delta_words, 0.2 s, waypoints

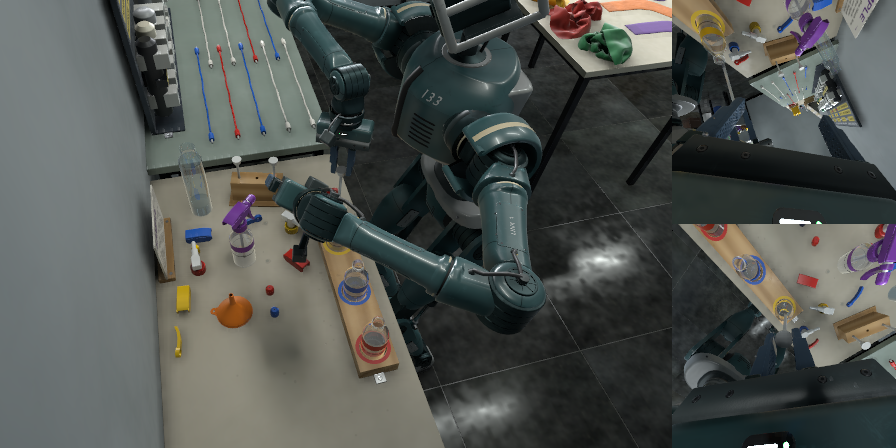R 47 781 791, -2 100 -9, -98 0 22, 23. L -44 728 664, -25 58 77, -86 -50 10, 104. Base. Camera 1087, 3 78 63, 100 -4 0

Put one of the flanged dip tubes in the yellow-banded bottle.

R right 2 down 2 cw 1 close 4 L left 1 tipaway 0 B500500500
